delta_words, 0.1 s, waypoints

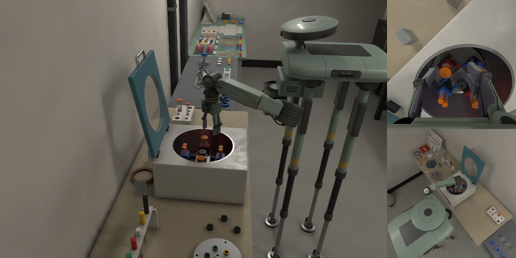R 78 801 1335, -1 100 -2, 68 -1 -73, 67. Base. Camera 1036, 0 52 86, 100 0 0

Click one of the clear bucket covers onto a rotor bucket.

R left 34 down 1 away 84 cw 22 tipright 1 close 1 B500500500
